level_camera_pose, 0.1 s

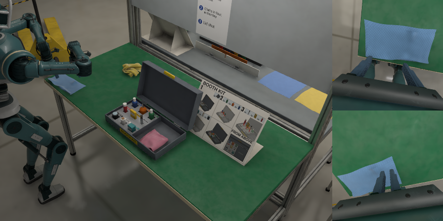R -557 1202 1762, -2 100 -1, 68 1 -73, 14. L -729 1205 1777, 7 99 8, 69 1 -72, 84. Base. Camera 2094, 1 65 76, 100 -1 0
R361801690498600499568501427014 L318801694507599508569501428084 B500500500

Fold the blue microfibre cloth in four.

R361802691497600499570501429035 L322802689506599508571501430080
